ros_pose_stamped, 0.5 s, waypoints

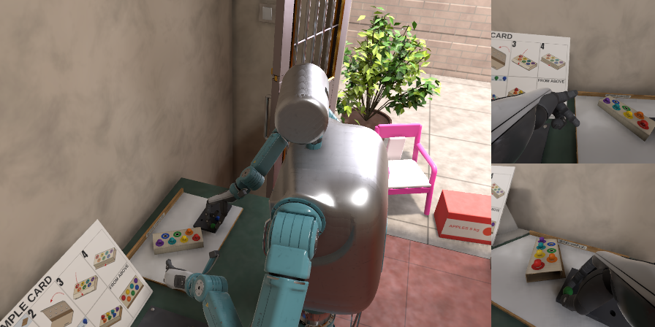R 406 -179 35, 5 54 -84, 100 -8 0, 7, tips 15 29 124, 16 59 126, 7 44 74. L 392 122 104, 17 -68 -71, -97 -24 0, 0, tips 51 -87 90, 16 -57 126, 6 -44 74. Base. Camera -14 894 1117, 22 -79 -58, -96 -28 1
right_pose: {position: {x: 0.4062, y: -0.1795, z: 0.0355}, orientation: {x: -0.705, y: -0.649, z: -0.210, w: 0.192}}
right_gripper: {position: 0.0071}
right_thumb: {thumb_x: 0.0152, thumb_y: 0.0295, thumb_z: 0.1242}
right_index: {index_x: 0.0156, index_y: 0.0590, index_z: 0.1256}
right_middle: {middle_x: 0.0066, middle_y: 0.0440, middle_z: 0.0742}
left_pose: {position: {x: 0.3918, y: 0.1221, z: 0.1040}, orientation: {x: 0.728, y: -0.569, z: 0.300, w: 0.236}}
left_gripper: {position: 0.0000}
left_thumb: {thumb_x: 0.0514, thumb_y: -0.0871, thumb_z: 0.0903}
left_index: {index_x: 0.0156, index_y: -0.0565, index_z: 0.1263}
left_middle: {middle_x: 0.0062, middle_y: -0.0437, middle_z: 0.0743}
base: {forward: 0.0000, left: 0.0000, turn_left: 0.000}

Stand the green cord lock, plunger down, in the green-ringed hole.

right_pose: {position: {x: 0.4283, y: -0.1608, z: 0.0769}, orientation: {x: -0.775, y: -0.570, z: -0.198, w: 0.187}}
right_gripper: {position: 0.0000}
right_thumb: {thumb_x: 0.0161, thumb_y: 0.0397, thumb_z: 0.1219}
right_index: {index_x: 0.0177, index_y: 0.0475, index_z: 0.1225}
right_middle: {middle_x: 0.0066, middle_y: 0.0440, middle_z: 0.0717}
left_pose: {position: {x: 0.3917, y: 0.1221, z: 0.1041}, orientation: {x: 0.728, y: -0.569, z: 0.300, w: 0.235}}
left_thumb: {thumb_x: 0.0304, thumb_y: -0.0441, thumb_z: 0.0798}
left_index: {index_x: 0.0114, index_y: -0.0534, index_z: 0.1249}
left_middle: {middle_x: 0.0064, middle_y: -0.0437, middle_z: 0.0751}
